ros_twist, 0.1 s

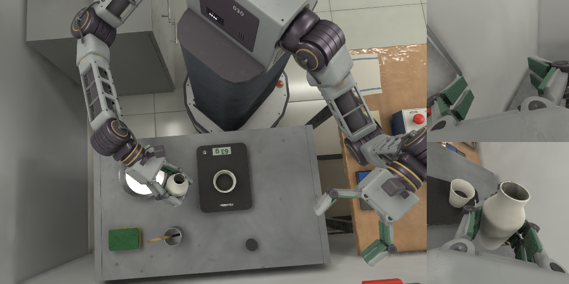R 572 217 183, -1 88 -48, 87 25 44, 56. L 419 539 428, 97 -8 -22, -8 -100 -1, 112. Camera 514 319 1071, -12 -13 -98, -65 76 -2

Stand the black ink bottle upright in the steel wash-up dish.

right_twist: {linear: {x: 0.051, y: -0.149, z: -0.061}, angular: {x: 0.04, y: 0.61, z: -0.36}}
right_gripper: {position: 0.047}
left_twist: {linear: {x: 0.000, y: 0.000, z: 0.000}, angular: {x: 0.00, y: 0.00, z: 0.00}}
left_gripper: {position: 0.112}
